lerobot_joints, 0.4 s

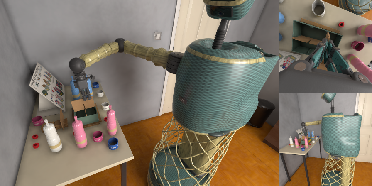R joints 95 72 84 112 95 92 -135, 632 -423 179, -9 2 -100, 9 100 1, 3. Torso joints 622. Base. Camera 743 433 737, -44 -72 -54, -87 49 5
{"j1.pos": 94.7, "j2.pos": 72.4, "j3.pos": 84.5, "j4.pos": 112.4, "j5.pos": 95.0, "j6.pos": 91.9, "j7.pos": -135.0, "grip.pos": 3, "t1.pos": 621.9, "forward.pos": 0.0, "left.pos": 0.0, "turn_left.pos": 0.0}

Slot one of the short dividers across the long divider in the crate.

{"j1.pos": 94.2, "j2.pos": 72.4, "j3.pos": 83.9, "j4.pos": 112.4, "j5.pos": 94.4, "j6.pos": 90.9, "j7.pos": -135.1, "grip.pos": 0, "t1.pos": 621.9, "forward.pos": 0.0, "left.pos": 0.0, "turn_left.pos": 0.0}
